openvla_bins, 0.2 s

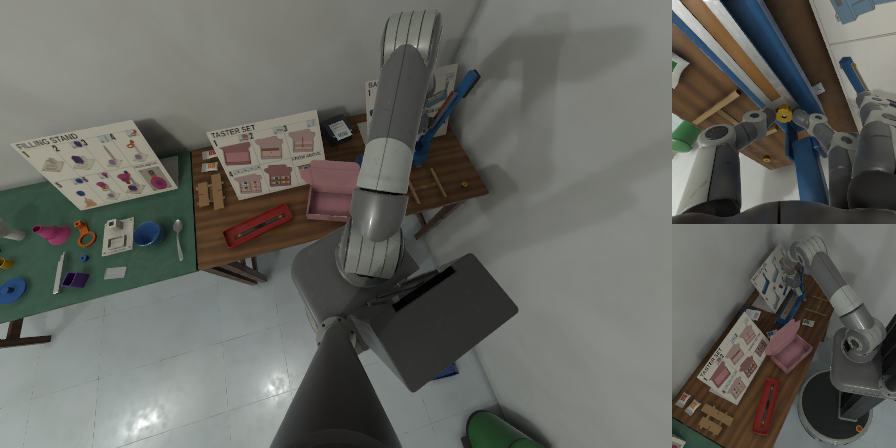R 343 -353 1007, 20 43 88, 36 -87 34, 20, tips 0 -23 175, 30 99 175, 0 21 177, -30 105 172. Camera 913, 0 -36 -93

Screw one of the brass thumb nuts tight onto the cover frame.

128 128 128 128 121 111 37 128 123 129 128 130 127 128 136 130 128 129 127
